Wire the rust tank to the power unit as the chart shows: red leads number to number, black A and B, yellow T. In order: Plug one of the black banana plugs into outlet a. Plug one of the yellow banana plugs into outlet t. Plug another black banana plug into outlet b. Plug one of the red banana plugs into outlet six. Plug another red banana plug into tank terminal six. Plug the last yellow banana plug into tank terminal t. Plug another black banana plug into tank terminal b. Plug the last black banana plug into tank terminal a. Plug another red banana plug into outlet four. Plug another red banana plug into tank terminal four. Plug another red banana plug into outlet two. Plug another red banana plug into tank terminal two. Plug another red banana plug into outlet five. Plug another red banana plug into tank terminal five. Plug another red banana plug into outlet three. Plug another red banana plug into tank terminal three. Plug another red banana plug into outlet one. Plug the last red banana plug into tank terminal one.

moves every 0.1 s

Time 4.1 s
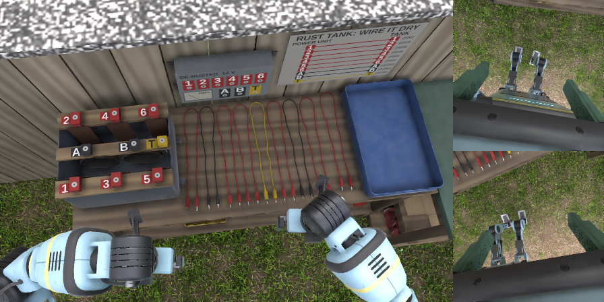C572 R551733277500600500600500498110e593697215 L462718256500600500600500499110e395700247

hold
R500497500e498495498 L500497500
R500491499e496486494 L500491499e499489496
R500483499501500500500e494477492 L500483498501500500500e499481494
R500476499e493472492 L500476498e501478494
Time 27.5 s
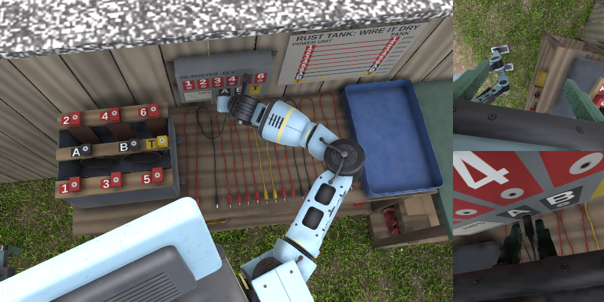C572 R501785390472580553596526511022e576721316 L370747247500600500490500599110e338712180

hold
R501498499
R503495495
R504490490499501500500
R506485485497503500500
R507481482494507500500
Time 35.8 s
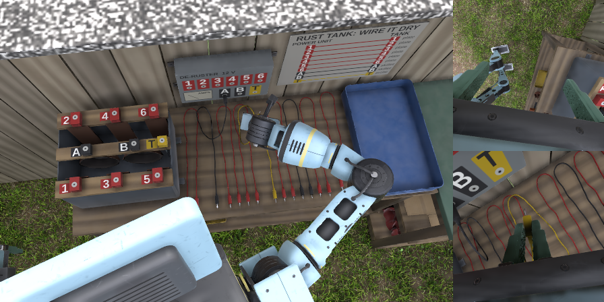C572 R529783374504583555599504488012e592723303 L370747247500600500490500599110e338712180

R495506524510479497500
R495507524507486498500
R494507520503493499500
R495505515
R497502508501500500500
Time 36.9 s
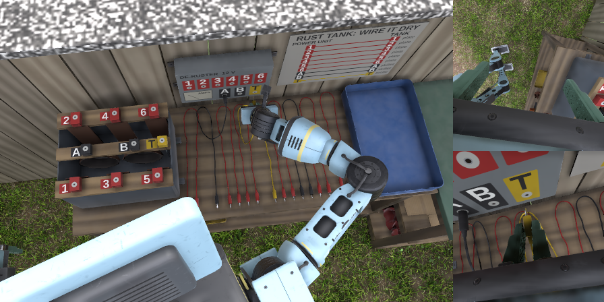C572 R525786386493577564599500511012e589725306 L370747248500600500490500599110e338712180

R501498503
R502497504
R502497504
R502497504
R501497504
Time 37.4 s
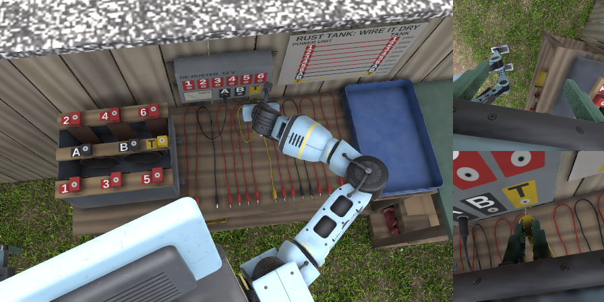C572 R527785388493577564599500511012e589724306 L370747248500600500490500599110e338712180

R501497504
R501498504
R500499505
R499500505
R499500505
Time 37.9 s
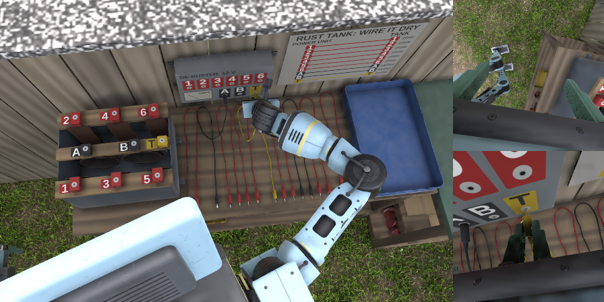C572 R527784391493577564599500511012e588724307 L370747248500600500490500599110e338712180

R500500506
R499500506
R499500507
R499500508
R499500508
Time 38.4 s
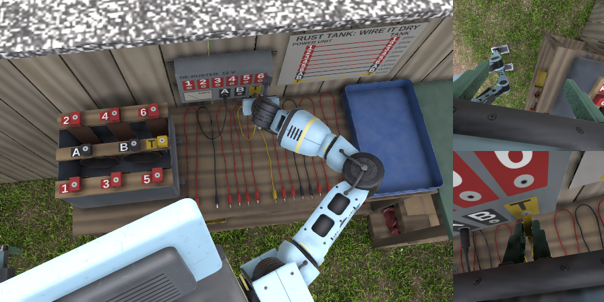C572 R526784392493577563599500511012e587724308 L370747247500600501490499600110e338712180

R499500510
R499500511
R500501502500500500500
R500501501501500500500
hold
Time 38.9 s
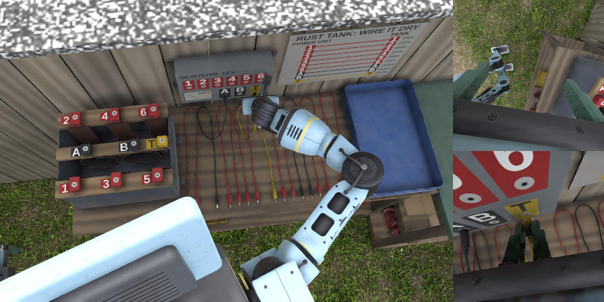C572 R526784393493577563599500511012e587724308 L370747248500600500490500599110e338712180

R499500502
hold
hold
R500500501500500500500
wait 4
R500500500
hold
hold
hold
R500500500500500500510
R500500500500500500507
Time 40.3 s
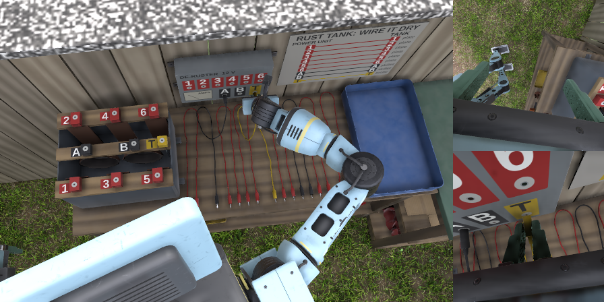C572 R526784393493577563599500511012e587724308 L370747248500600500490500599110e338712180

hold
hold
hold
hold
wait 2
R500500498501500500500
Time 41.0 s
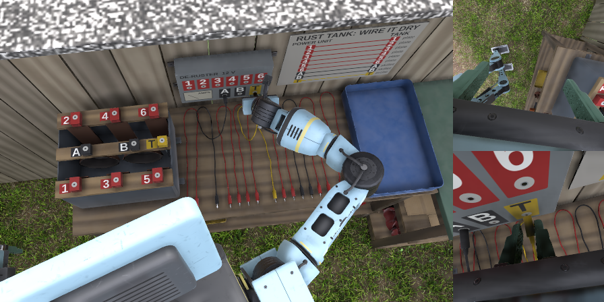C572 R526784393493577563599500511019e587724308 L370747248500600500490500599110e338712180

R500500497
R500500497501500500500
hold
hold
hold
R500500500500500500482
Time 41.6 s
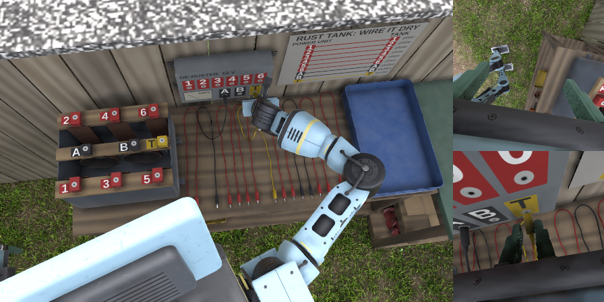C572 R526784392493576564599500511019e588724307 L370747248500600500490500599110e338712180

hold
hold
hold
hold
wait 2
R500500501
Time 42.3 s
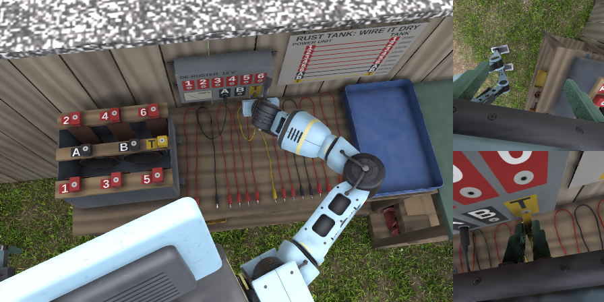C572 R526784392493576564599500511012e588724307 L370747248500600500490500599110e338712180

R500500503
R500500504
R499500507500500500500
R499500509
R499500511
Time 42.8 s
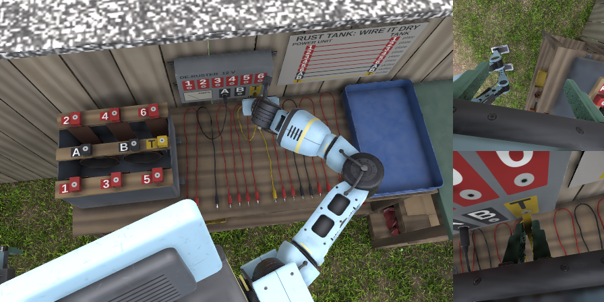C572 R526784392493578563599500511012e587724308 L370747247500600501490499600110e338712180

R499500513501500501500
R499500512
R500501501501500500500
hold
R499501501
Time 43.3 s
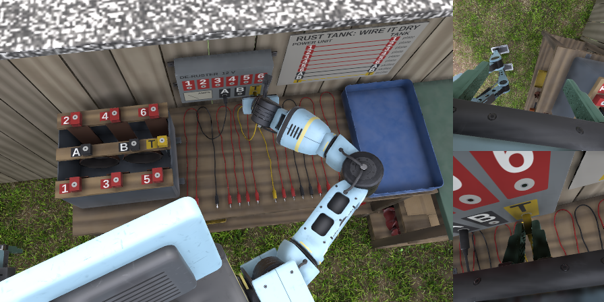C572 R526784393493578562599500511012e587724308 L370747248500600500490500599110e338712180

hold
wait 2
R499500501501500501500
R499500499
hold
hold
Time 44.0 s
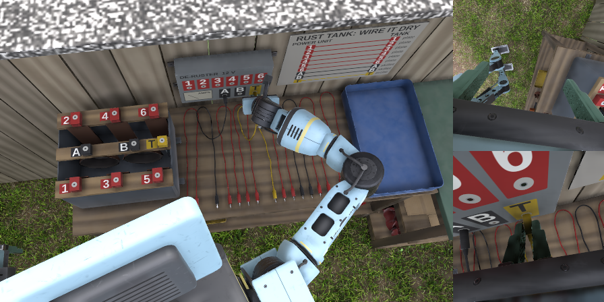C572 R526784393493577563599500511012e587724308 L370747248500600500490500599110e338712180

hold
R499500499500500500511
hold
hold
hold
R501498498
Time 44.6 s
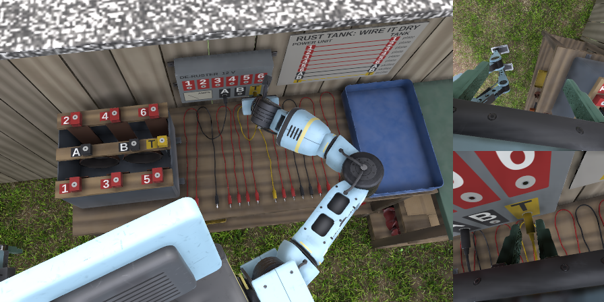C572 R526784392493577563599500511023e587724308 L370747248500600500490500599110e338712180

R501495494
R501490489500501500500
R502484483498503501500
R503481480495509502500
R505482480492518503500
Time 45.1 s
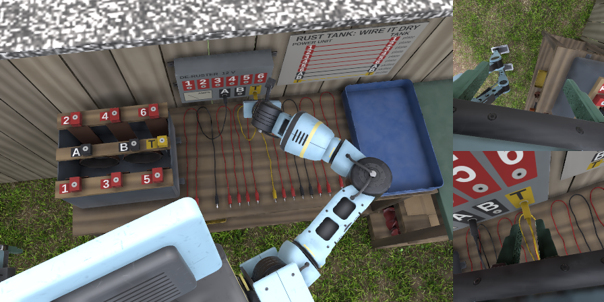C572 R528777384498580560600503500023e590723305 L370747247500600500490500599110e338712180

R507484481491524503500
R508487480490528503500
R511492479491530503500
R514496478493531503500e495494505
R515500478494531503500e496495503
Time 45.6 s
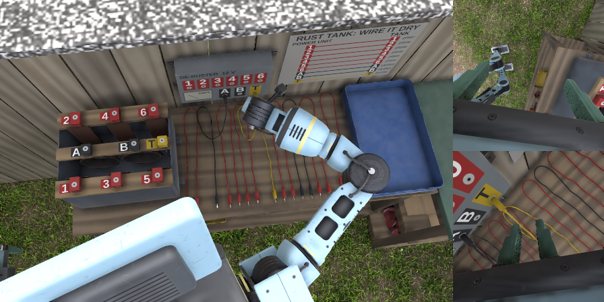C572 R534772373520589542585506448023e588720307 L370747248500600500490500599110e338712180

R516502478495531502500e498498502
R518505477496531501500
R519508477498531501500
R520510477499532501500
R519512477499531502500
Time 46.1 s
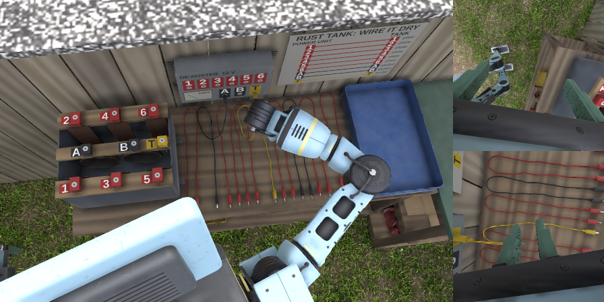C572 R544776361535591521541505409023e589721306 L370747247500600500490500599110e338712180

R519514477499531502500
R520516477500531501500e508505493
R520518478500531501500e510503491
R520519478500531501500
R519520478499532501500
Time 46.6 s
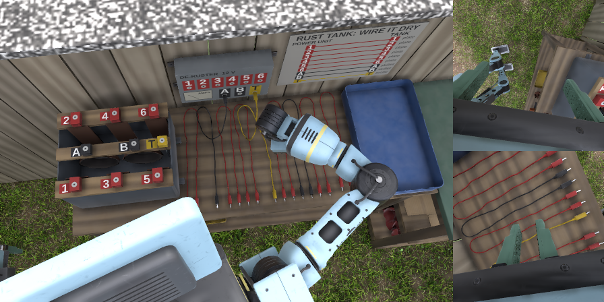C572 R554784349538592501489505401023e593724301 L370747247500600500490500599110e338712180

R519522479499531501500
R519523480499531501500
R517523480498531501500
R516524481497531500500
R515526482496531500500
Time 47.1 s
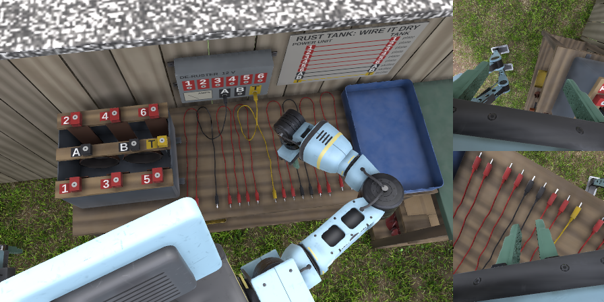C572 R565798337528592474430501428023e599728295 L370747247500600500490500599110e338712180

R513526483495531499500
R512526484494530498500
R510527486493529498500
R507527488492529497500
R504522490492524497500
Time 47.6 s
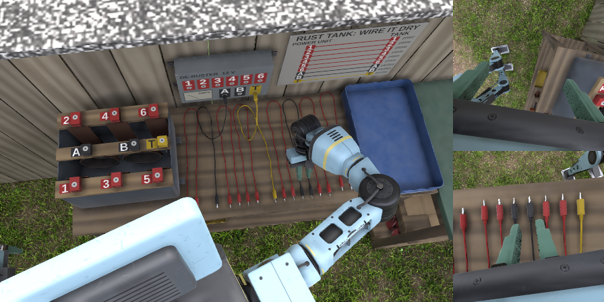C572 R570813329511586451403499477023e599731295 L370747247500600500490500599110e338712180

R503516493494517498500
R501509497496510498500
R501503499
hold
R500500500
hold
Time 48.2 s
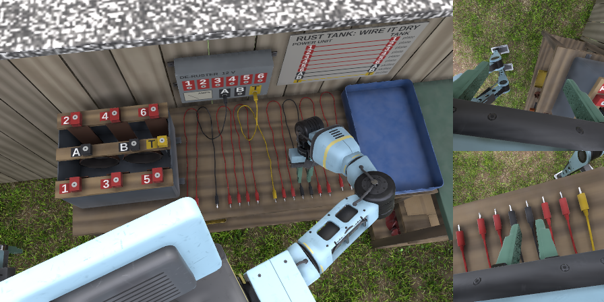C572 R571816328506584445401500489023e597732297 L370747248500600500490500599110e338712180

R500505496
R501513490500499501500
R501520486501498501500
R501522487
R501519490
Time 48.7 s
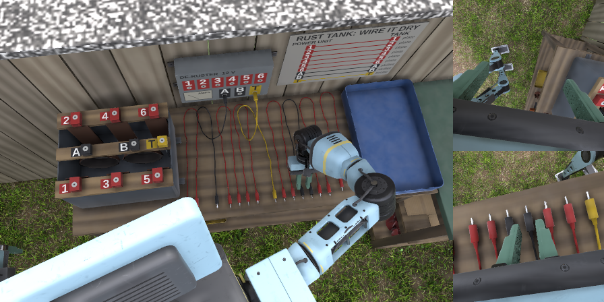C572 R571824323506584446401499487023e598733296 L370747247500600500490500599110e338712180

R501514495
R500509498
hold
hold
hold
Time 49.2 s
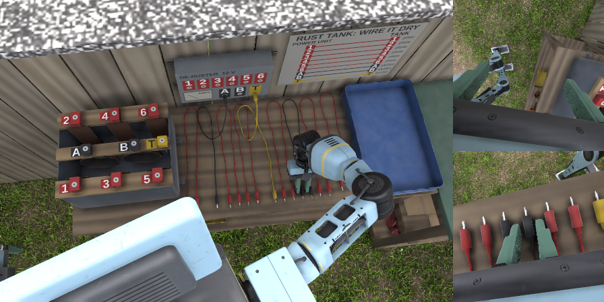C572 R571828321506584446401499487023e597734297 L370747248500600500490500599110e338712180

R500500500500500500478
hold
hold
hold
R500497500
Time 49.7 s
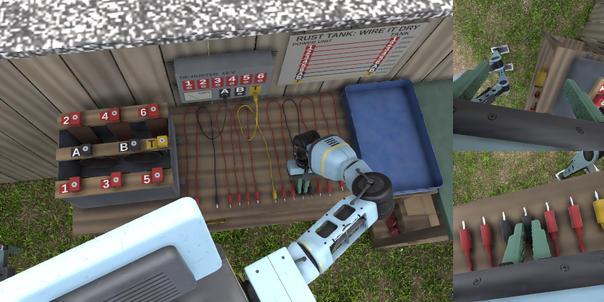C572 R571828321506584446401499487012e597734297 L370747248500600500490500599110e338712180

R500492500
R500484500501498501500
R499476501502494502500
R498471502504487504500
R495470503507480507500
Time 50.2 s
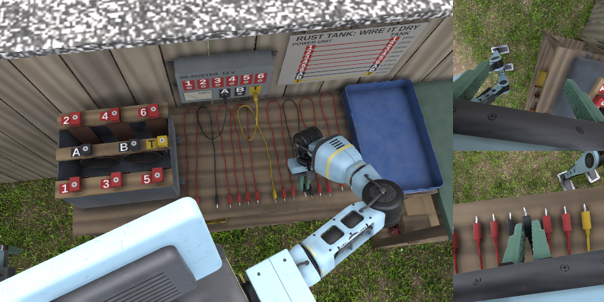C572 R571818322509586450403497477012e601732292 L370747248500600500490500599110e338712180

R492470504508475508500
R489472507508472507500
R485474510508471507500
R482476511507471507500
R480478512506471506500
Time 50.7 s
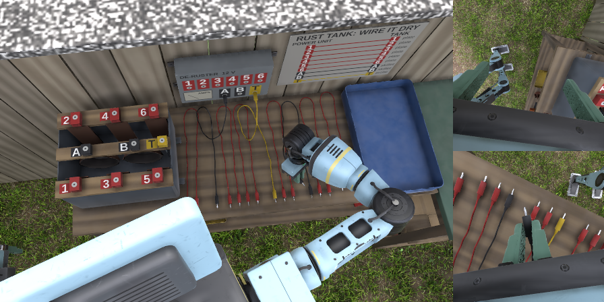C572 R563802327517595473433492426012e604730286 L370747248500600500490500599110e338712180

R478479514506470505500
R477480516506470505500
R476481517506471505500
R475483518505470505500
R474484519505470506500
